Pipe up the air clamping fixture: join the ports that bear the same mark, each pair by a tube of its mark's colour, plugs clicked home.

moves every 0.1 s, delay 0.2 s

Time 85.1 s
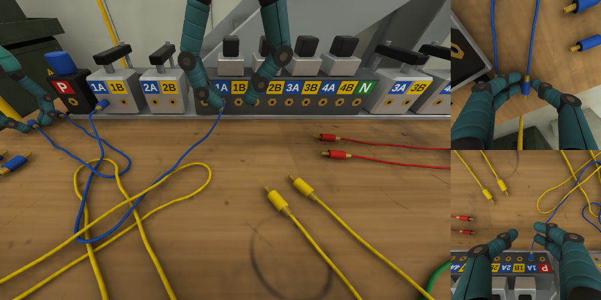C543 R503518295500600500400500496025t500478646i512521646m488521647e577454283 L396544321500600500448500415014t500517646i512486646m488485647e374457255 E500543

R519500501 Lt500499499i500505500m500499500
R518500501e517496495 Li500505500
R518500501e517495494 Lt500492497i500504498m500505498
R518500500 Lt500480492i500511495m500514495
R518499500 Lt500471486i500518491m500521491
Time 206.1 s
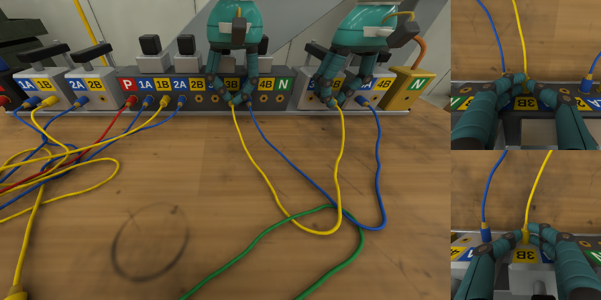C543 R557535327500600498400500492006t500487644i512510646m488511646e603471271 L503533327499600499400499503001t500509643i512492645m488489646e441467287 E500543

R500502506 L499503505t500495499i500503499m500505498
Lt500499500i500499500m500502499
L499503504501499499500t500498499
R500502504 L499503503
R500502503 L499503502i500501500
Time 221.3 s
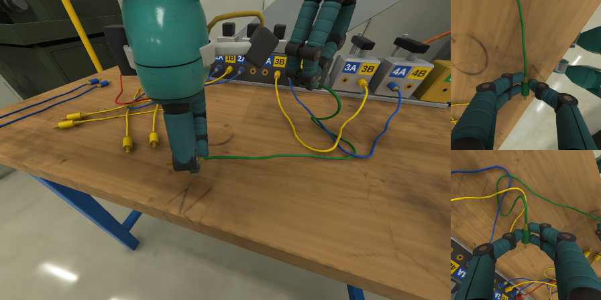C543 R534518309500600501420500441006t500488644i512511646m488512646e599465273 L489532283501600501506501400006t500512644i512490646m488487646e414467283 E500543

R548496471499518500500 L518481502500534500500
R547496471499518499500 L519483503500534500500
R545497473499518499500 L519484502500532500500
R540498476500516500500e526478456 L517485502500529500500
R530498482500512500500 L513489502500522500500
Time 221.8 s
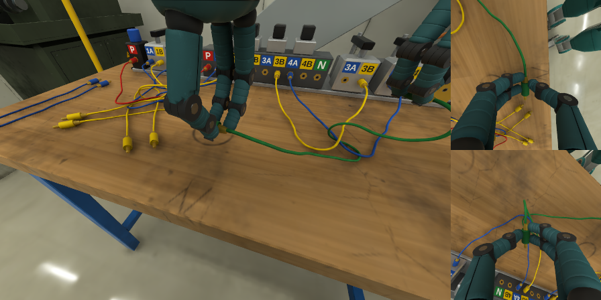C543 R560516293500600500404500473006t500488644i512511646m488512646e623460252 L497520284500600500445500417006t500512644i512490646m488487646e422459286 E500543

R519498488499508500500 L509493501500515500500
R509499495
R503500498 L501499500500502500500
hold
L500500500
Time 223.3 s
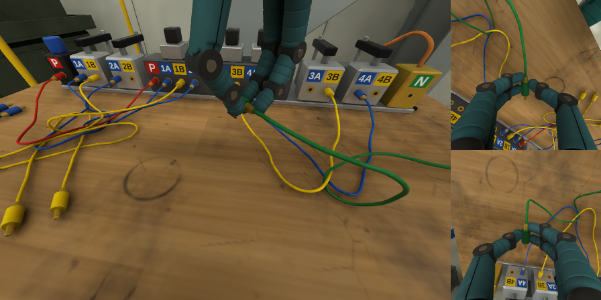C543 R575515284500600500400500492006t500488644i512511646m488512646e631452235 L504515284500600500419500442006t500512644i512490646m488487646e429456287 E500543

B540489465
B528492475
Rt500525487i500479489 B514496487
hold
hold
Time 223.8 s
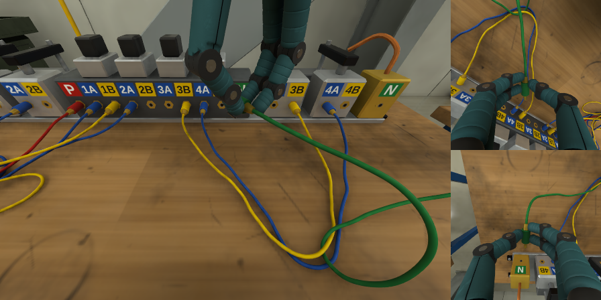C544 R574515284500600500400500492006t500488644i512511646m488512646e631452234 L504515285500600500419500442006t500512644i512490646m488487646e428456285 E500543

hold
hold
hold
hold
hold
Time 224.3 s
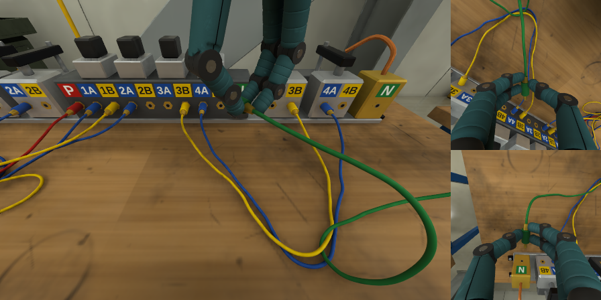C543 R574515284500600500400500492006t500487644i512511646m488512646e631452235 L504515285500600500419500442006t500512644i512490646m488487646e429456286 E500543

R500505505 L500505505500507500500
R501512513 L501512512500514500500
R502520521 L502520519500522500500
R502524527 L502524525500529500500
R502525530 L501526528500531500500
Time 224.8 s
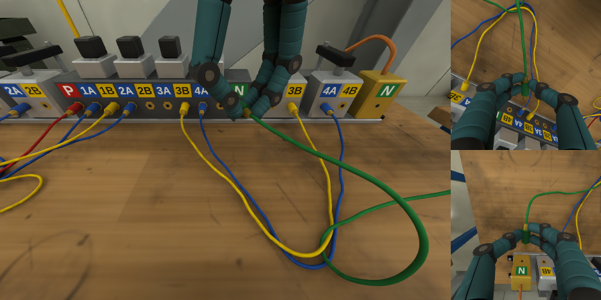C543 R575519288500600500400500492006t500487644i512511646m488512646e631454237 L504519288500600500411500454006t500512644i512490646m488487646e429458287 E500543

R502524532501501500500 L501524530500529499500
R501522531 L501521530500522500500
R501518530 L501517529500515500500
R501511524 L501511523501508500500
R500506515 L500507515
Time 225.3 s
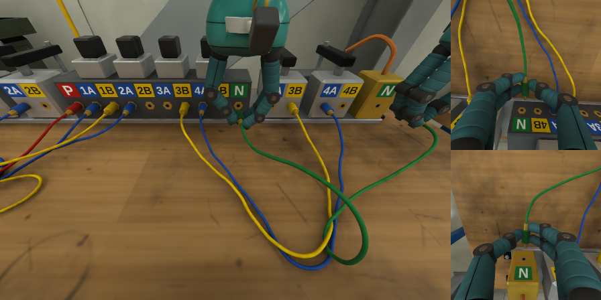C543 R576532306500600500400500493006t500487644i512511646m488512646e624466249 L505532305500600499400500503006t500512644i512490646m488487646e433466287 E500543

R500503507 L500503507
R500501502
hold
hold
hold
hold
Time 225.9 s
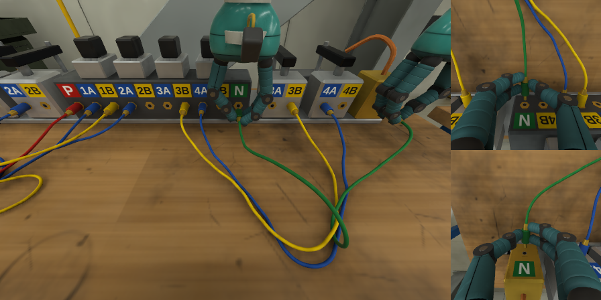C543 R576534310500600500400500493006t500487644i512511646m488512646e622467252 L505534310500600500400500506006t500512644i512490646m488487646e434467287 E500543

R500500502 L500500502
R501500505 L501500504
R501500506 L501500505
R501500506 L501500505
R501499506 L500500505
R500499506 L500499506
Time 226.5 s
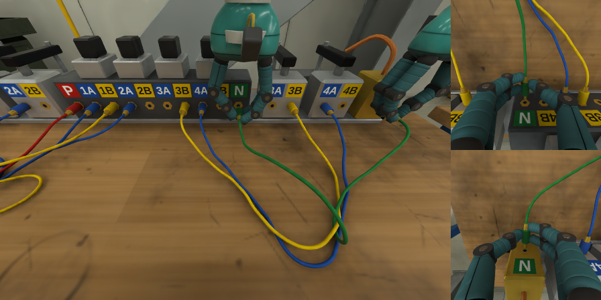C543 R577534312500600500400500493006t500487644i512511646m488512646e622468252 L505534311500600500400500506006t500512644i512490646m488487646e435467287 E500543

R500500506 L500499506
R500500506 L501500506
R500500506 L501500506
R500499507 L500499507
R500499509 L500499509
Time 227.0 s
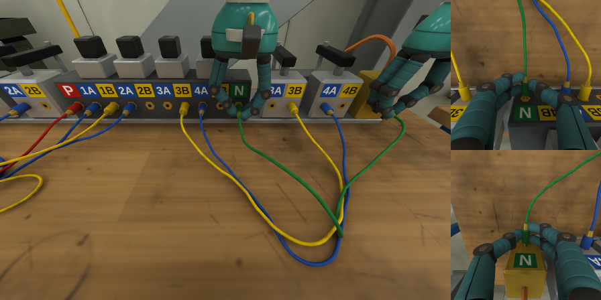C543 R577534315500600500400500493006t500487645i512511646m488512646e620468255 L505534314500600500400500506006t500512644i512490646m488487646e436468287 E500543

R500499510 L500500510
R500499510 L500500510
R500498512 L500499512
R500498514 L500499513
R500498515t500526485i500479490m500479490 L500499515
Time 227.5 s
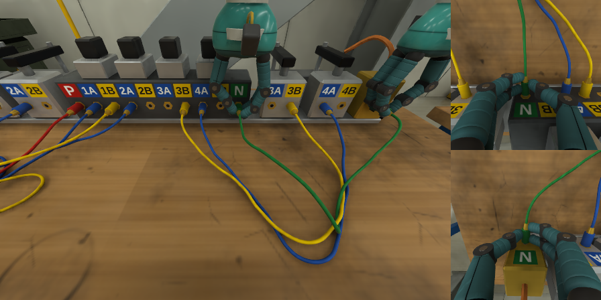C543 R577534317500600499400500493006t500487645i512511646m488512646e619469257 L506534316499600499400499506006t500512644i512490646m488487646e437468288 E500543

R500498517 L500499517
R500497517 L500499516
R500497518 L500498518
R500502503500500500500 L500501503500500500500
R500502503
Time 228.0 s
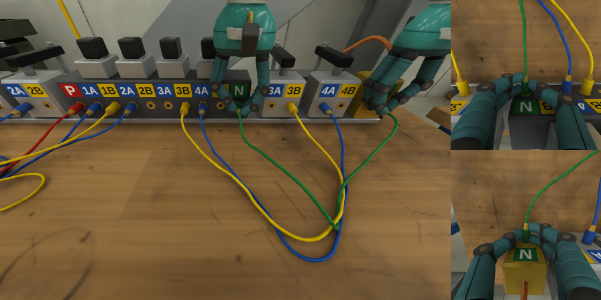C543 R577534318500600498400500492006t500488644i512511646m488512646e618470259 L506534318499600499400499506006t500512645i512490646m488488646e439468288 E500543

L499505500500500500500t500482490i500515492m500515492
L499505501t500483491i500515493m500514493
Lt500485492i500513494m500513494
Lt500489495i500510496m500510496
L499504501500500500500t500493497i500507497m500507497
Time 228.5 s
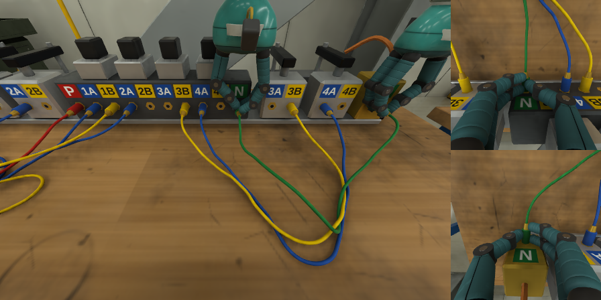C543 R577535317500600497400500492006t500488644i512511646m488512646e618470258 L506533318500600500400500506000t500507642i512493645m488491645e438468287 E500543

R500501503 L499504499t500497500i500504499m500504499
R500501502 L499504498t500501501i500501500m500501500
Li500501500m500501500
Li500500499
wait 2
L499504501
Rt500520490i500484493m500484493 L499504503i500500501m500501499
Rt500507497i500494498m500494498 L499504503i500500501m500501500
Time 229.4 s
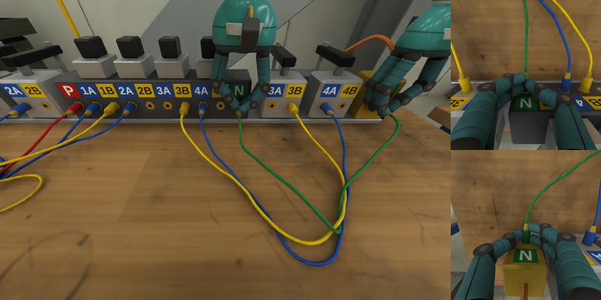C543 R577535317500600497400500492006t500488644i512511646m488512646e618469257 L506533317500600501400500506000t500507643i512492645m488490646e437467287 E500543

Rt500499500i500501500m500501500 L499504503500499500500t500501500i500499500m500499500
Rt500498500i500502500m500502500 Lt500503500i500498499m500498500
Rt500497500i500503500m500503500 Lt500504500i500496500m500496500
R500501501i500503500m500503500 Lt500506501i500495500m500495500
Rt500498500 Lt500510503i500491502m500494501
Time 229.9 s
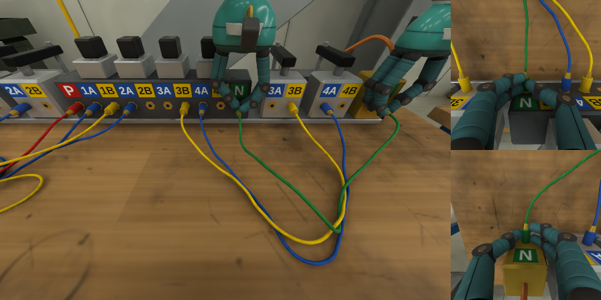C543 R577535317500600498400500492010t500486645i512513646m488514646e618469257 L506533318500600500400500506000t500508642i512492645m488489645e438468287 E500543

R500500501m500502500 Lt500511504i500489503m500496501
R500499501t500501500 L500501502i500488504
R500496500t500501500 L500497498t500503501i500494502
R500491498t500498500i500504500m500504500 L499491494t500502500i500497500m500495501
R500483494t500496500m500505500 L499484492
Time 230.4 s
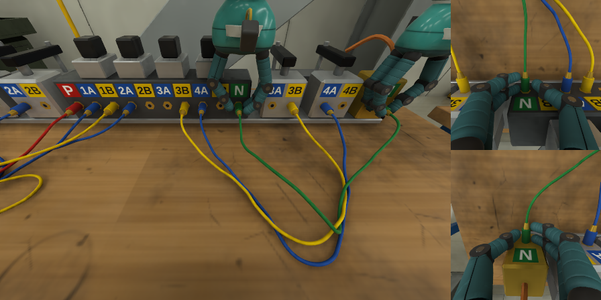C543 R577534317500600498400500492015t500484645i512516646m488517646e618469257 L505533318500600500400500506021t500520646i512480647m488483646e437468287 E500543

R500476487i500504500m500504500 L500479489i500500499m500498500
R498470473t500497500m500501500 L500471478t500501500
R493468462500501500500 L497468467500501500500
R474477461500507500500t500499501 L484477460500507500500e475485498
R454490467500514500500 L470489458499515500500e464491495
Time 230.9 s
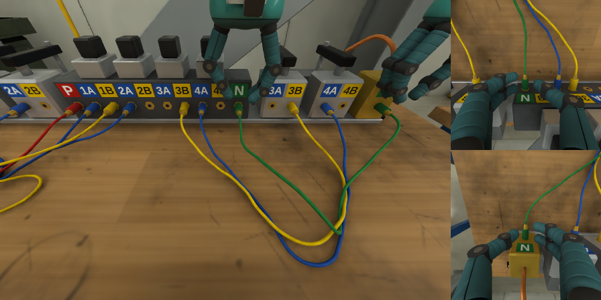C543 R576522308500600498400500493023t500479645i512520646m488521646e624461250 L505521309500600501400500505024t500521645i512480646m488480646e432461287 E500543

R442498474500523500500 L460499462498524500500e457498492
R440500478500531499500 L455502467498530500500
R443500480500533500500 L456504470499532500500
R449500482500531500500e469506529 L460503472499531500500
R462501486500524500500 L470502478499524501500
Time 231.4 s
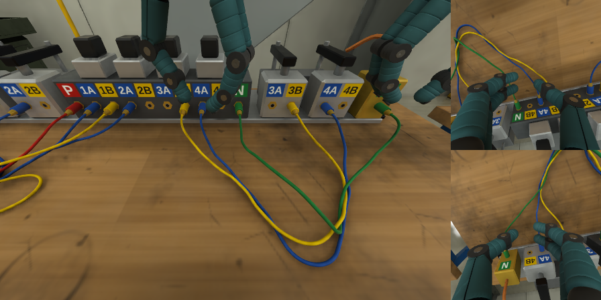C543 R552517294501600499403501525024t500479646i512520646m488520646e617463259 L489517291501600500407500538025t500521645i512480646m488480646e414458284 E500543

R475500491500516500500 L480502486499515501500
R488501496500508501500 L491502494499507501500
hold
L501500500500500500500
hold
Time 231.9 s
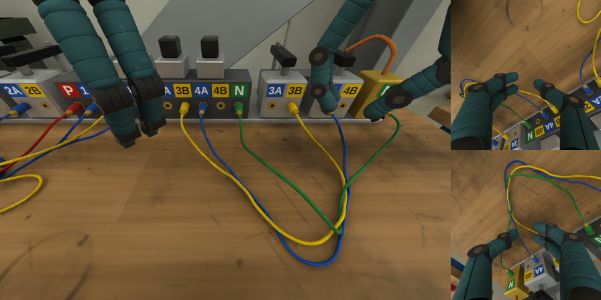C543 R533517288500600500420500559024t500479646i512520646m488520646e605466269 L474518281500600500428500570025t500521645i512480646m488480646e400458277 E500543

hold
B497503500
B493507500
B489512500
B485517500
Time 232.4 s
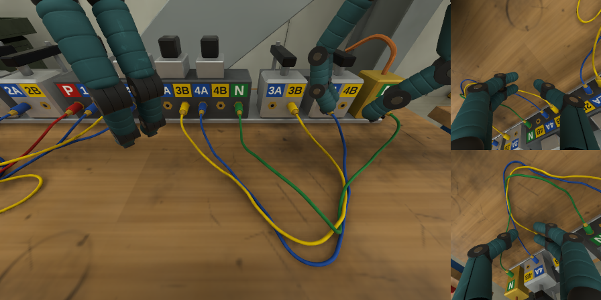C544 R533517288500600500420500560024t500479646i512520646m488520646e605466269 L475518281500600500428500570025t500521645i512480646m488480646e399458277 E500543

B481522500
B477526499
B474529499
L499500499 B472532500
B470534500
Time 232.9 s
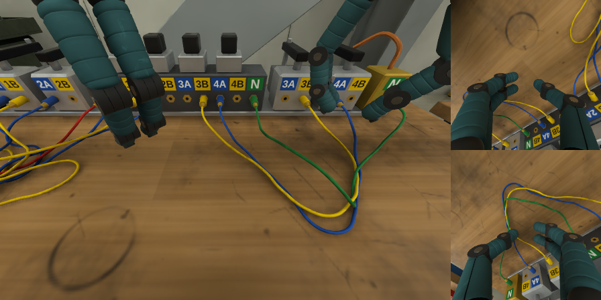C544 R533517288500600500420500560024t500479646i512520646m488520646e605466269 L475518281500600500428500569025t500521645i512480646m488480646e399458277 E500543

R499500500 B469536500
B468537500
B468536500
B469535499
B470534499
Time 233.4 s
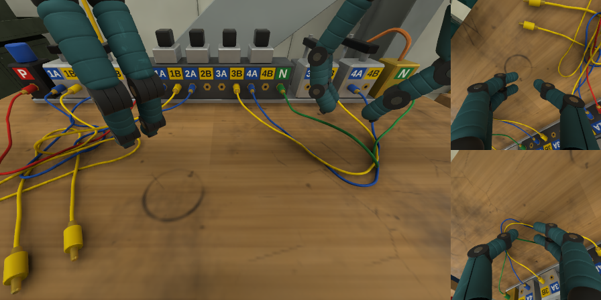C543 R533517288500600500420500560024t500479646i512520646m488520646e604466267 L475518281500600500428500570025t500521645i512480646m488480646e398458276 E500543

B472532500
B475529500
B478526500
B481522500
B485517500
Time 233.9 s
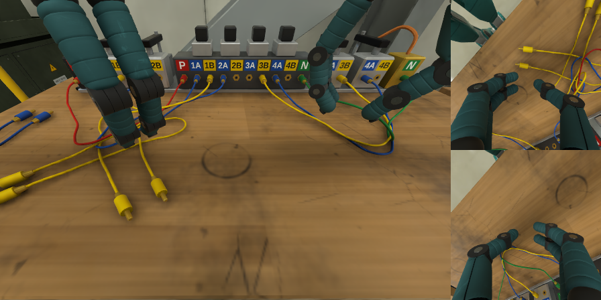C543 R533517288500600500420500560024t500479646i512520646m488520646e606466269 L475518281500600500428500570025t500521645i512480646m488480646e400459278 E500543

B489512500
B493507500
hold
hold
R501500501500501500500 L501501501500501500500
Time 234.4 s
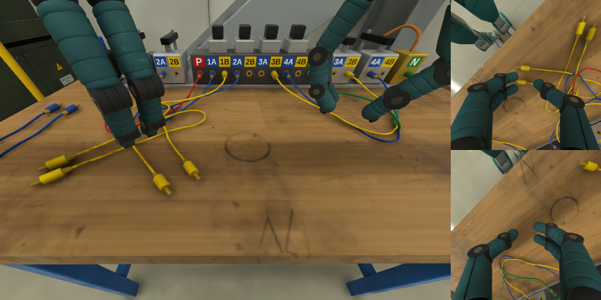C543 R533517288500600500420500560024t500479646i512520646m488520646e606466269 L475518281500600500428500570025t500521645i512480646m488480646e400459278 E500543

R500500499500506500500 L500502500500506500500
R498500498500513500500 L499503500500513500500
R498500497500521500500 L500505500500521500500
R498500496500527500500 L501508501500528500500
R498500496500530500500 L501509501500532500500
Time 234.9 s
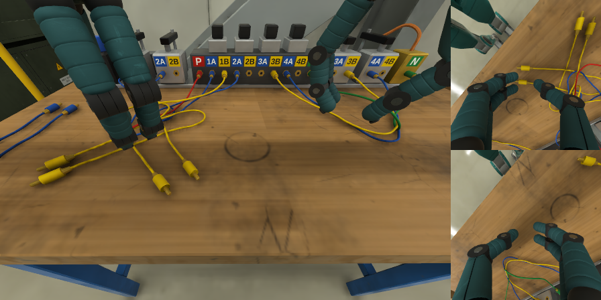C543 R533517288500600500429500570024t500479646i512520646m488520646e605466269 L474519281500600500439500579025t500521645i512480646m488480646e400459278 E500543

R498500496500531500500 L500509501500532500500
R498500496500532500500 L500508501500532500500
R498500496500532500500 L500509501500533499500
R498500496500532500500 L500509501499533499500
R498500496499532500500 L500509501499533500500
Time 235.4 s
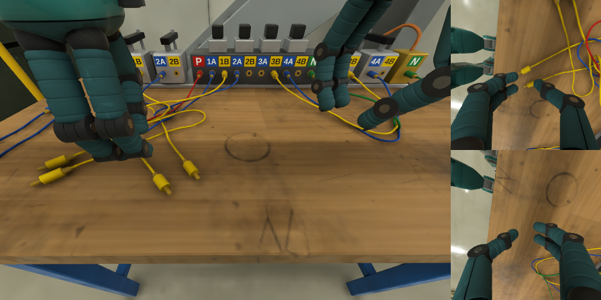C543 R532517285500600500479500598024t500479646i512520646m488520646e605467270 L475524282500600500494500600025t500521645i512480646m488480646e400462278 E500543

R498500496499532500500 L501508501500533500500
R498500496500532500500 L501508501501532500500
R498500495500532500500 L500509501500530500500
R498500496500532500500 L500509500500528500500e501500500
R498500496500530499500 L500508501500521500500e501500500
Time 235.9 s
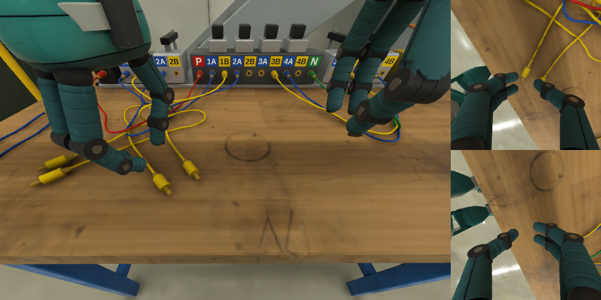C543 R531517283500600500533500594024t500479646i512520646m488520646e604467270 L475528282500600500548500588025t500521645i512480646m488480646e400464278 E500543

R498500496500527499500 L500507501500514500500e500502500
R498500497500520500500 L500506500500507500500e500503500
R499500499500513500500 L500504500e500502500
R499499500500507500500
R500500500
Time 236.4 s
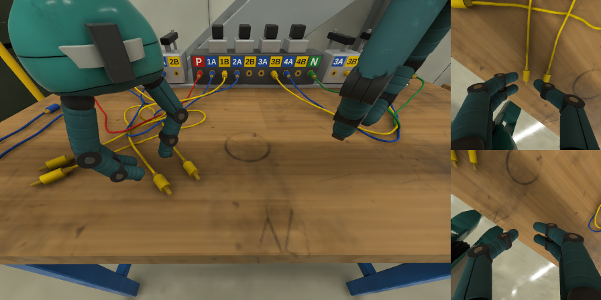C543 R530518281500600500575500566024t500479646i512520646m488520646e603468271 L475533283500600500575500566025t500521645i512480646m488480646e401465278 E500543

hold
hold
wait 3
R499500499
hold
hold
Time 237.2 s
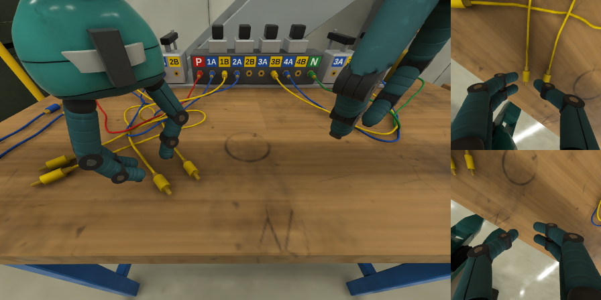C543 R530517281500600500579500561024t500479646i512520646m488520646e603468271 L475533283500600500575500566025t500521645i512480646m488480646e401466278 E500543

hold
L500505500
L499510500500499499500
L499514500
L499515501500499500500
L500516500
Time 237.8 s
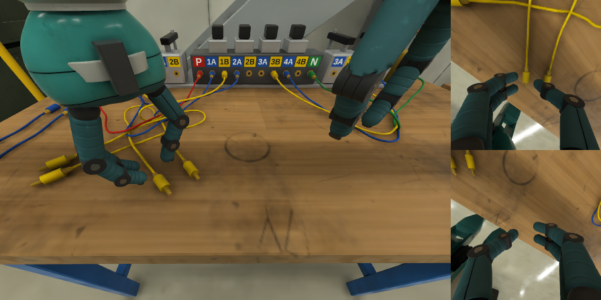C543 R529517281500600500579500561024t500479646i512520646m488520646e603468271 L475535283500600500574500567025t500521645i512480646m488480646e400467277 E500543

L500514500t500496500i500503500m500504500
L500512500t500495500i500504500m500505500
L500509500t500495500
L501505500t500495500i500504500m500505500
Lt500496500i500504500m500505500
